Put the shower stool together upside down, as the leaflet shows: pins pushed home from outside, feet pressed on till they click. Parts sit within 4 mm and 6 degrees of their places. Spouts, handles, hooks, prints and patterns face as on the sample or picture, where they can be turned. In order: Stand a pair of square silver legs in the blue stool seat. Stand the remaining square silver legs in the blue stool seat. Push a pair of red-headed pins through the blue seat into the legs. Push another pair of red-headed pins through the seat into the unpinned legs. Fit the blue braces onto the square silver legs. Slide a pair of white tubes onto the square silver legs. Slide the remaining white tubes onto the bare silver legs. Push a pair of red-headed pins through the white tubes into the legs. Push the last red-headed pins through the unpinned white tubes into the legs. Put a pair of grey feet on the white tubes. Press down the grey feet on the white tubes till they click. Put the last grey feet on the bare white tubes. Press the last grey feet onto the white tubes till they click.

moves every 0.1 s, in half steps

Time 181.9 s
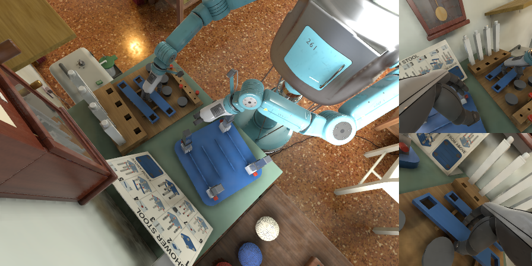C571 R463732371500600500429500430039t515520624i521574626m504574625e528664438 L517687332488593534583490555053t515487624i521419626m504419625e613651307

Rt501519495i500490497m500496498
Rt501519495i500488497m500493498
Rt502519495i499486497m500492498
hold
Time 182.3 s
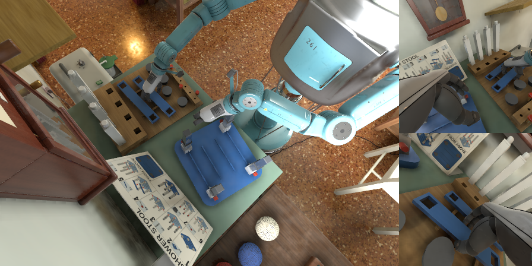C571 R463732371500600500429500430036t515523624i521573625m504574625e528664438 L517687332488593534583490555053t515487624i521419626m504419625e613651307

Rm500492498
hold
hold
R500482500 L501500501499498499500
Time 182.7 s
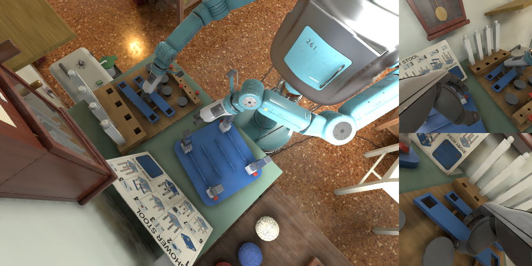C571 R463731371500600500429500430035t516522624i521573625m504573625e528664438 L517687332488593534583490555053t515487624i521419626m504419625e613651307

R504462496 L504500501e499490493
R521448484500498497500 L511496500494494497500e500480486
R544444470499496496500 L517494497490488496500e499474484
R564448456499496496500 L516494499490486496500e496474490
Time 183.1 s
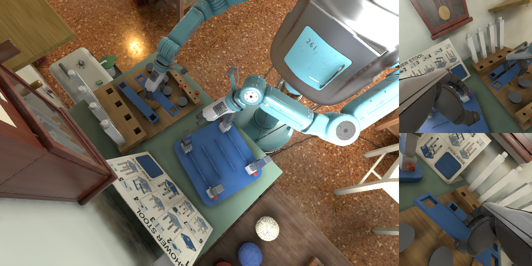C571 R469721367502600500430501429035t516522624i520573625m504573625e527662442 L520686331489595529579491560053t515487624i521419626m504419625e613648304

R579458449499496496500 L511494500492488494500e493478496
R586468445500496494500 L508494497492490494500e492478500
R591476443500496494500 L506494497492490494500e490478501
R592480445497496494500 L504494496494490494500
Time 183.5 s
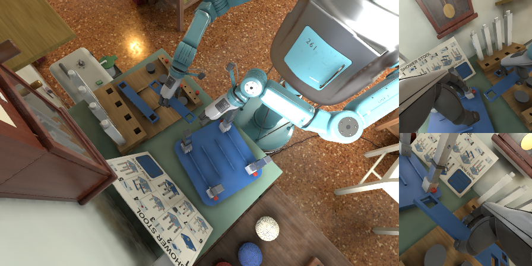C571 R487714356505600499432503427035t516522624i520573625m504573625e528663442 L522685331490597522574492567053t515487624i521419626m504419625e611643304

R592486448497496494500 L506496494494490494500e492480503
R585488452497498494500 L504498493494492494500e493478501
R578492459497498494500 L506502492494492494500e493480501
R558498470499498496500 L504504493496494496500e496484501
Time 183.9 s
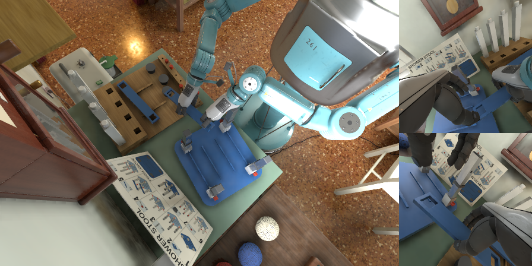C571 R505712346508600497433504426035t516522624i520573625m504573625e530667438 L523685329493598518569492572053t515487624i521419626m504419625e609640304

R540498480499498496500t500519495 L503502494496496499500e497486500
R521500490
hold
hold
hold
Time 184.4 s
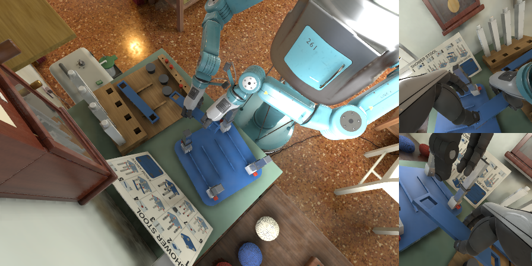C571 R509712344510599497434504425035t515522624i520573625m504573625e531669436 L523685328493598517568493573053t515487624i521419626m504419625e609638304

hold
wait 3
B502497499
B506490494
L496500501 B511480488
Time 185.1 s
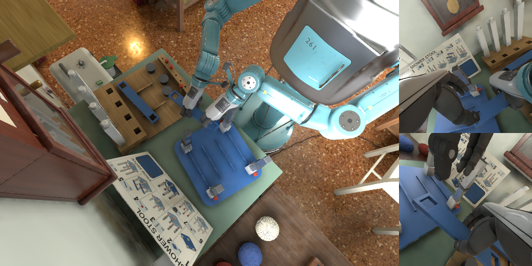C571 R507712346510599497433504426035t515522624i520573625m504573625e530669438 L521685329493598517569493572053t515487624i521419626m504419625e607638305

B517469483
B522459478
B526452474
B528447471
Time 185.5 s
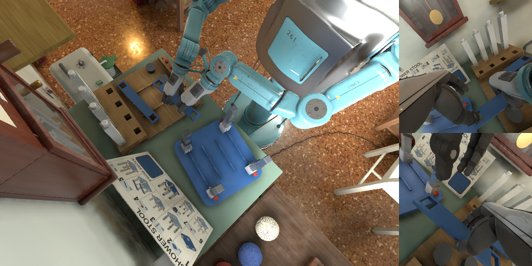C571 R485712361509599496428504430035t515522624i520573625m504573625e515669451 L498685344494598517573493568053t515487624i521419626m504419625e583638314

B530444470
B530444470
B530445470
B528449472
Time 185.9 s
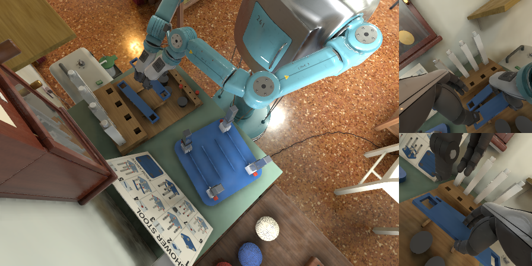C571 R456712386509599495422504437035t515522624i520573625m504573625e494669473 L468685368496598518579493560053t515487624i521419626m504419625e549638330

B524455475
B520462479
B515471484
B510482490
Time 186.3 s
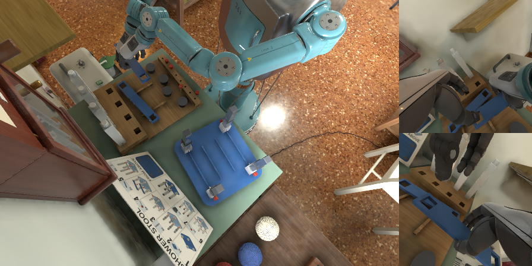C571 R437713405509599494418504442035t515522624i520572625m504573625e481669489 L447685386497598518583493555053t515487624i521419626m504419625e526638343

B504493496
hold
hold
hold
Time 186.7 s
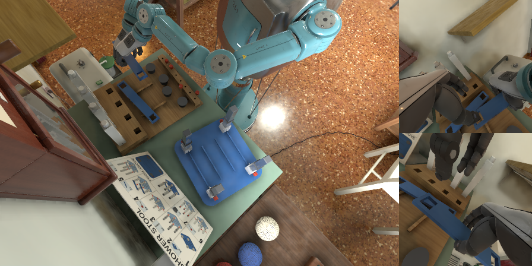C571 R436712407509599495418504443035t515522624i520572625m504573625e480669491 L446685388497598518583493555053t515487624i521419626m504419625e524638345

hold
hold
hold
R512502496t502519495i500487497 L501512491498498499500e500496496
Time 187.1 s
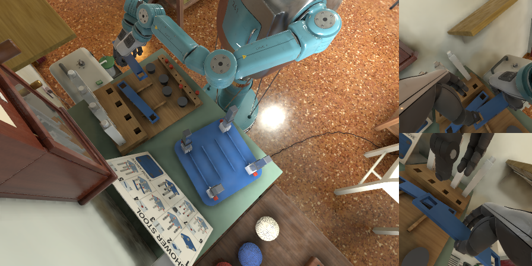C571 R436712407509599495418504443035t515522624i520572625m504573625e480669491 L446685388497598518584493555053t515487624i521419626m504419625e524638345

R527506491498498499500 L499526478497496498500e501500494
R540512489499496497500 L497542463495494497500e507512493
R544514494499496497500 L496554453494492499500e508520495
R541516502498498496500 L496568446492490498500
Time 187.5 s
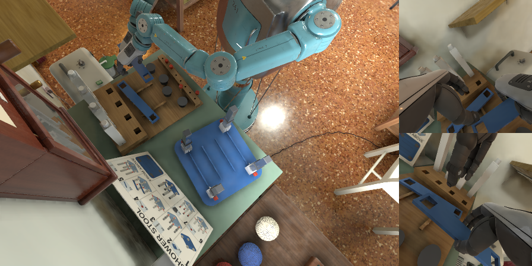C571 R443714405510599494419505441035t515522624i521573625m504573625e482671492 L445693381498599515581493558053t515487624i521419626m504419625e525640344

R533516511 L496576441490488496500
R519514519498500496500 L497584444488488497500
R506510520498502496500 L497584451488488497500
R496506521 L500578462488488497500
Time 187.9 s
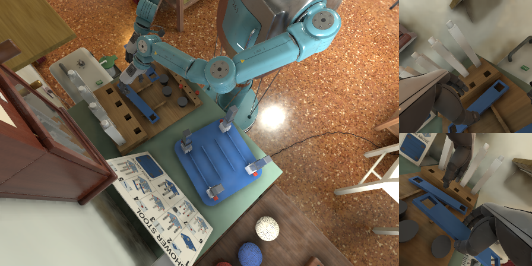C571 R448717408513599492419506441035t515522624i521573625m504573625e484672496 L445710369500600507576496565053t515487624i521419626m504419625e527647346

R490504517498504499500 L502570473488490500500
R488502512498504499500 L506554483491494499500
R490500505 L505538491496496500500
R495498501500502500500 L503518495497498501500
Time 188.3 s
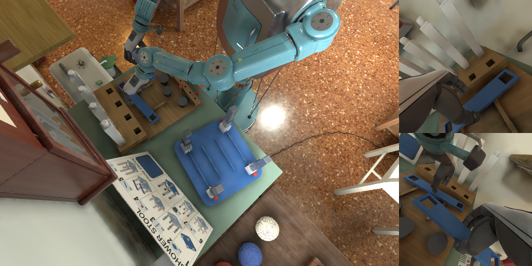C571 R446718411513599491418506443035t515522624i521573625m504573625e485671498 L446722365500600501572499569053t515487624i521419626m504419625e527652351

R497498501
L500500500
hold
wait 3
R501500498
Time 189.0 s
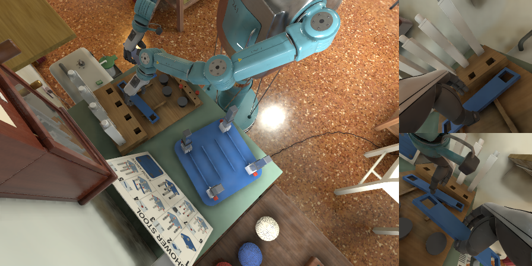C571 R445718411513599491418506444035t515522624i521573625m504573625e484671498 L446723365500600500572500569053t515487624i521419626m504419625e527653352

hold
hold
hold
L500518500
L498536499
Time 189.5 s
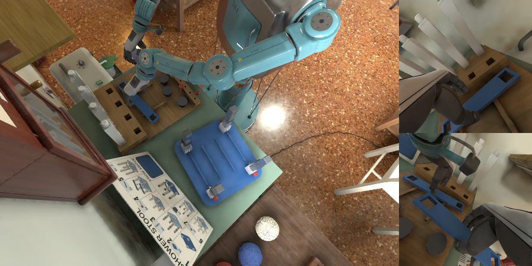C571 R445718411513599491418506444035t515522624i521573625m504573625e485671498 L445724365500600500572500569053t515487624i521419626m504419625e527653352

L500544500
L500538500
L500522500
L500508500
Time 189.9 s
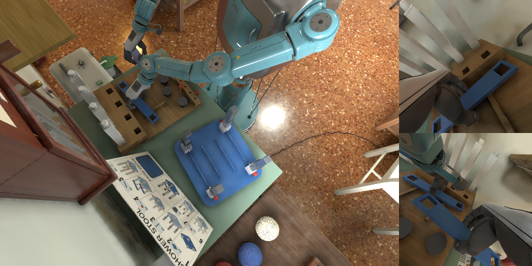C571 R445718411513599491418506444035t515522624i521573625m504573625e485671498 L445731365500600500572500569053t515487624i521419626m504419625e528656358

hold
Lt500498500i500503500m500503500
Lt500492500i500508500m500509500
Lt500489500i500512500m500512500
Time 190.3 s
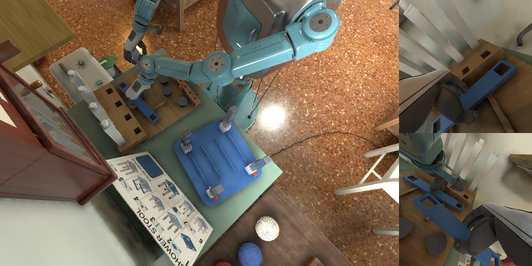C571 R445718410513599491418506444035t515522624i521573625m504573625e485671498 L445731365500600500572500569043t515483625i521425626m504425626e528656358

Lt500490500i501506500m500505500
Lt500501500m500502500
Lt500493499i500506499m500502499
Lt501486497i499512497m500506498
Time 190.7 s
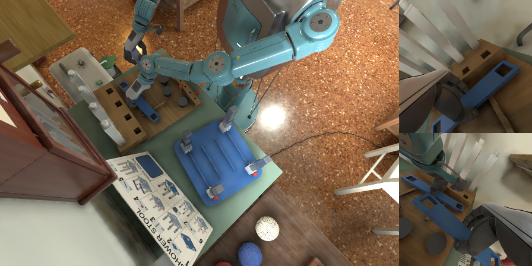C571 R445718411513599491418506444035t515522624i521573625m504573625e485671498 L445731365500600500572500569037t515481625i521429626m504428626e528656358

Lt502479495i499514496m500507498
hold
Lt502478494i500515496m500508498
hold
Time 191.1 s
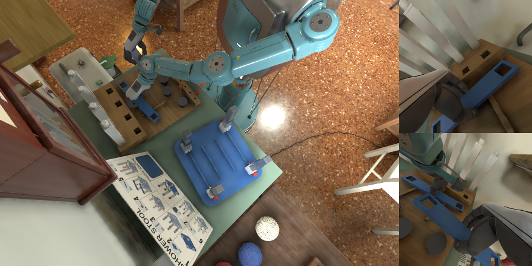C571 R445718411513599491418506444035t515522624i521573625m504573625e485671498 L445731365500600500572500569035t515479624i521429625m504429625e528656358

hold
R503496502 L500482500
R510490504498498499500 L500464500
R528468503498496496500 L498450496504500498500
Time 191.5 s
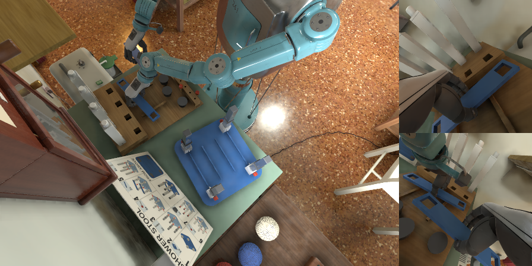C571 R447716411514599491418506443035t515522624i521573625m504573625e485671498 L445727365500600500572500569035t515479624i521429625m504429625e528655355

R549446504495494492500 L499440495509500494500
R561426495494492491500 L497422489509500494500
R562418484494492491500 L499408483507500493500
R555414468494492494500 L498398480505502491500
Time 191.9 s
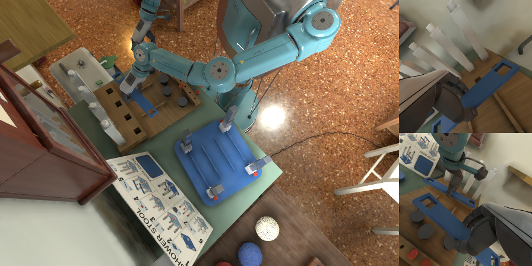C571 R459701409519597487421507439035t515522624i521572625m504573625e484668501 L445710362505600506572492569035t515479624i521429625m504429625e527648347

R549416455496492495500 L498394480505504491500
R543418444497492498500 L501392479504504493500
R540420438497494498500 L504392479503504495500e497444467
R536424430497494498500 L507396481500506496500e500444469
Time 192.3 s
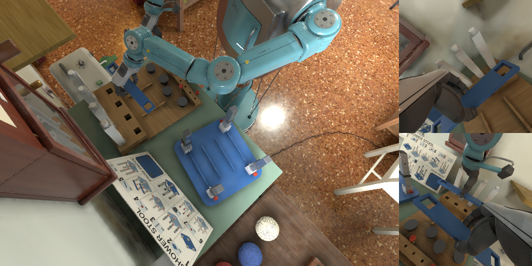C571 R468684397522597485425507435035t515522624i521572625m504573625e478667489 L446687358509599508574488566035t515479624i521429625m504429625e526638340

R532426428497494501500 L508400484498508496500e500446477
R527434430 L508410486498506496500e500452484
R525442436499496502500 L510424492498506496500
R517458449498496503500 L510446495
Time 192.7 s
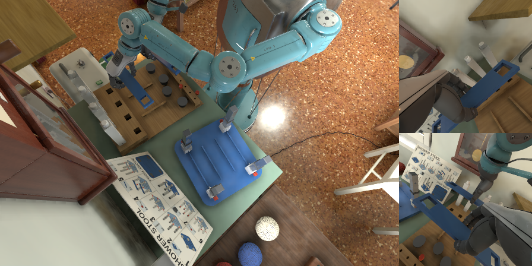C571 R474671383521597485427505432035t515522624i521572625m504573625e473663470 L448670356512599506577487563035t515479624i521429625m504429625e526628336

R512472465 L508462498498504499500
R505486484 L503482499
L500494500
hold
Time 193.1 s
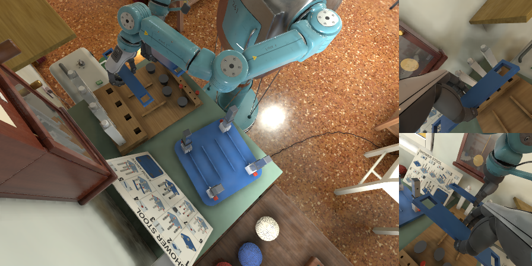C571 R475668380520597485427504432035t515522624i521572625m504573625e473661465 L448666355512599505577487562035t515479624i521429625m504429625e527626335

R500500500
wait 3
L501500498
hold
hold
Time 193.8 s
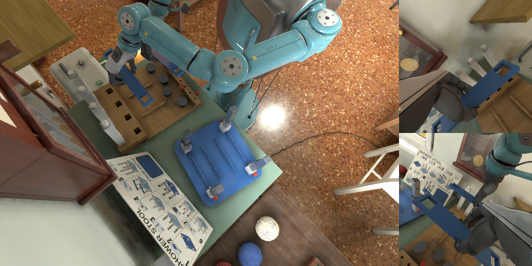C571 R475668380520597485427504432035t515522624i521572625m504573625e473661465 L449666355512599505577487562035t515479624i521429625m504429625e527626334

hold
B499501500
B496506501
B491516503
B484527506
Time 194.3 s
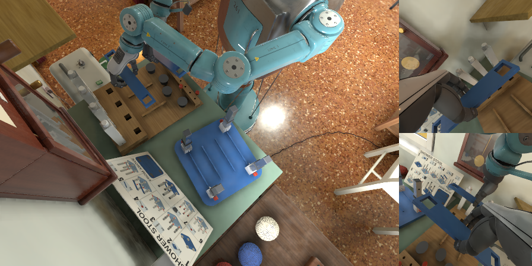C571 R477668378521597485427504431035t515522624i521572625m504573625e476661462 L451667353513599505577487562035t515479624i521429625m504429625e530626332

B477538508
B472545510
B469550511
B467553511
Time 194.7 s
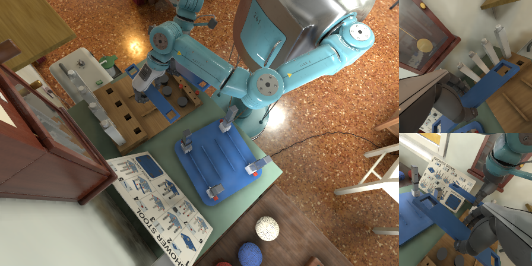C571 R499668364521597485430504429035t515522624i521572625m504573625e494661449 L473666338512599505575487565035t515479624i521429625m504429625e552626320

B467553511
B469550511
B473545510
B477538508
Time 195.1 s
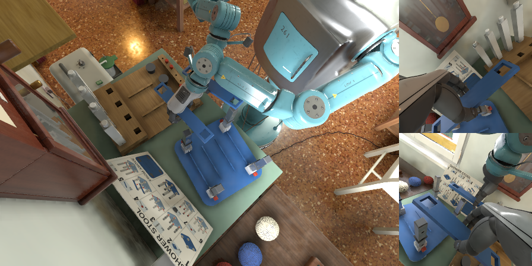C571 R524668348521597486432504427035t515522624i521572625m504573625e516661433 L499666322512599506573487567035t515479624i521429625m504429625e578626307

B483529506
L498500503 B489518504
B496507501
hold
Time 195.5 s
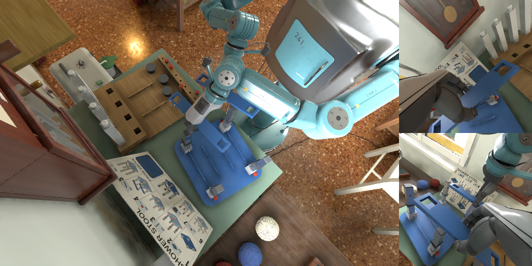C571 R534668342521597486433504426035t515522624i521572625m504573625e525661427 L510666316511599506572487568035t515479624i521429625m504429625e589626301

hold
hold
hold
hold
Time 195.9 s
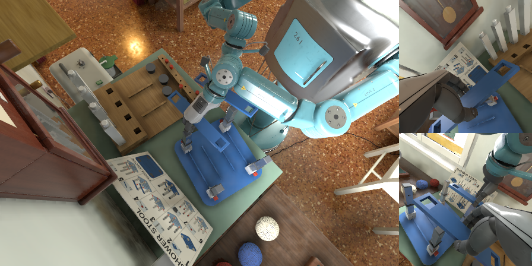C571 R533668343521597486433504426035t515522624i521572625m504573625e524661427 L509666316512599506572487568035t515479624i521429625m504429625e588626302

hold
R509496484500498503500 L500502493500502500500
R519494464 L505504484500504503500
R532492439503498507500 L509506467499508504500
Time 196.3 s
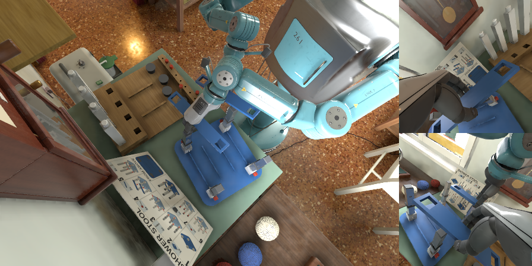C571 R535668339520597487433504426035t515522624i521572625m504573625e525660423 L509667315511599506573488567035t515479624i521429625m504429625e589626300

R542492422503500510500e505456422 L511506454499512504500
R550494408506506512500e502428412 L515504442498514506500
R552498404508514513500e512414402 L521502434497516508500
R556508412509522514500t503519496e538434397 L521506426496516509500
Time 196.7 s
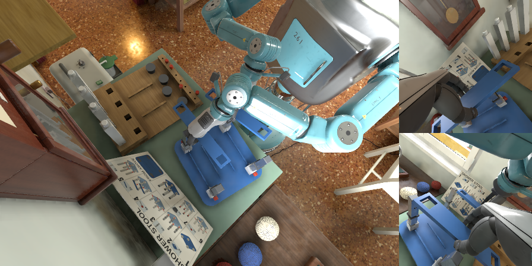C571 R544667321512599491430502429035t515522624i521572625m504573625e527647405 L512668303507600503580492559035t515479624i521429625m504429625e597628291

R558518426511528515500e552444401 L518512424496516509500
R554524450511528513500e551452419 L511518434494512508500
R542524473509528511500e545462441 L506522447494510508500
R527520490505522506500e534478463 L500518466495508506500
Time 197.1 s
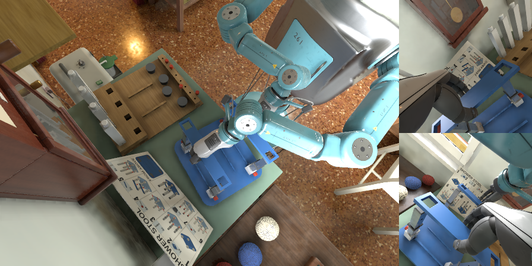C571 R554672310502600497417500444035t517522624i521572625m504573625e537638388 L514671289501600499586499552035t515479624i521429625m504429625e605631283

R520514497504514505500e521486478 L500514480
Rt500520495m501494499e510492490 L500510490499502502500
R503502500500502500500
hold
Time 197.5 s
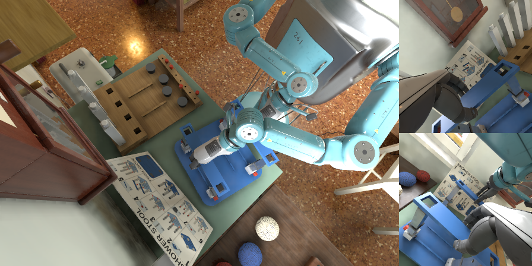C571 R557674310499600499414499450035t516522624i521573625m504573625e540636385 L514674286499600498587501550035t515479624i521429625m504429625e607632282

hold
hold
hold
L499498502
R499500502
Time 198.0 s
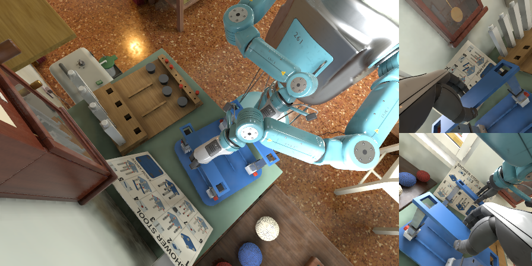C571 R557674310500600499414499450035t515522624i521572625m505573625e540636385 L514674286499600498587501550035t515479624i521429625m504429625e607632282

L497498500
hold
hold
hold
R500506500503500502500 L500506500
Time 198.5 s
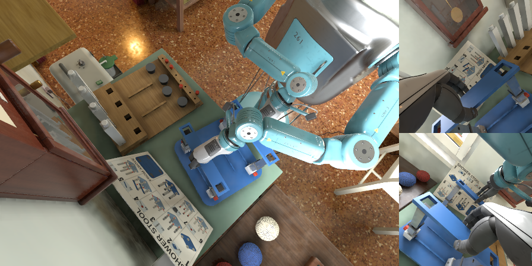C571 R557674310500600499414499450035t515522624i521572625m505573625e540636385 L514673286499600498587502550035t515479624i521429625m504429625e607632282

R500512500506502502500e505490494 L502512501t503479495i498515496m501509497
R501516498e502488494 L503518500
R503516500502500501500e500490497 L501518498
R502518501e498492499 L500520500
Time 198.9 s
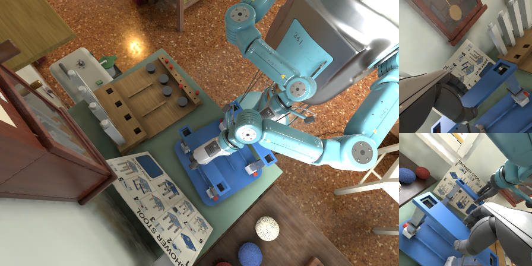C571 R557677310498600502413499450035t515522624i521572625m505573625e541634384 L514677286499600498587502550035t517480624i520429625m505430625e607634282

R500518500e500494500 L500518500
R500518500e500496500 L502522501t500478495m500507498
R498518499e498496499 L502528501
Re498496499
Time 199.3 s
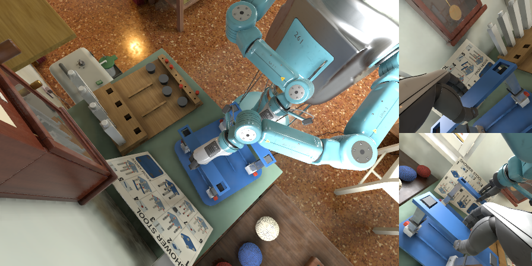C571 R557681310498600502413499450035t515522624i521573625m505573625e540633384 L514678287498600498587503550035t516480624i519430625m505430625e607635282

L501526498
hold
hold
L503522500
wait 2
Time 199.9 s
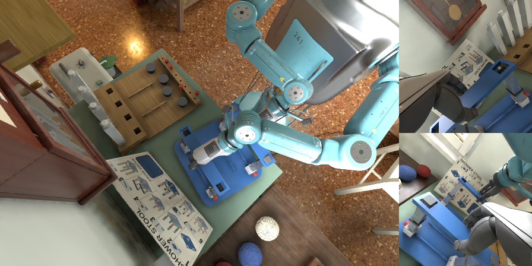C571 R557681310498600502413499450035t515522624i521573625m505573625e540633384 L514678287498600498587503550035t516480624i519430625m505430625e607635282

hold
R497500498
Rt502519495m500493498
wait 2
L504508498
L503496500
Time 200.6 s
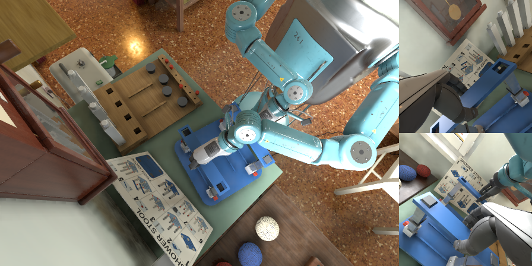C571 R557681310498600502413499450035t516522624i521572625m504573625e540633384 L514678287499600498587502550035t516480624i519430625m505430625e607635282

L500490500500502500500
R500500500 L499486502
L500488500500502503500
hold
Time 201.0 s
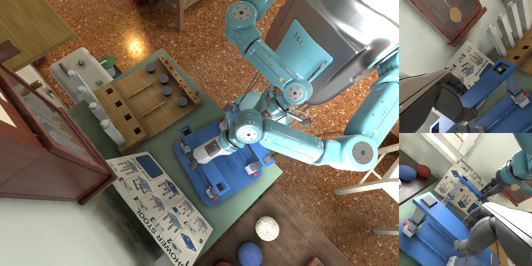C571 R556681310498600502413499450035t516522624i521572625m504573625e540633384 L514676287498600498587503548035t516480624i519430625m505430625e607634282

L500500500
hold
hold
L500502500500504500500
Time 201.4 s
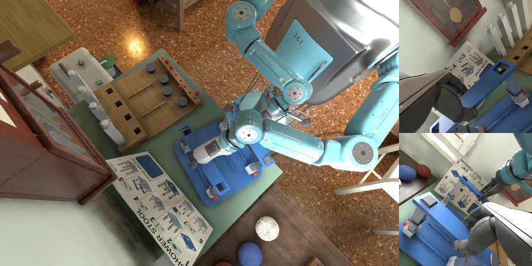C571 R556681310498600502413499450035t516522624i521572625m504573625e540633384 L514676287498600498588503548035t516480624i519430625m505430625e608634282

L500506500
L500510500500504500500
L500514500
L500516500
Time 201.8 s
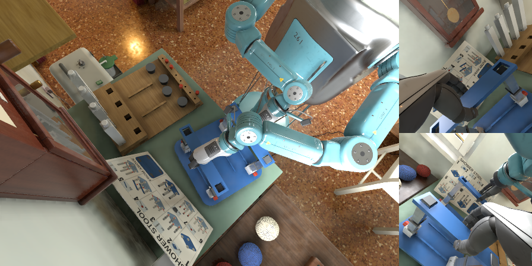C571 R556681310498600502413499450035t516522624i521572625m504573625e540633384 L514678287498600498589503546035t516480624i519430625m505430625e608635282

L500518500
L500518500
L500516500
L500508500
